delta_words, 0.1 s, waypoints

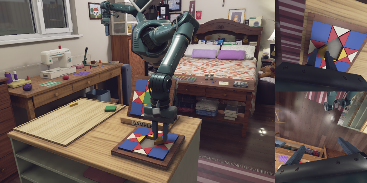R -237 81 1736, 0 100 0, 4 0 -100, 110. L 72 405 701, 0 100 0, -89 0 46, 27. Base. Camera 461, -1 31 95, 100 3 0

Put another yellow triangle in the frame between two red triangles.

R right 0 L left 1 down 13 close 6 B500500500
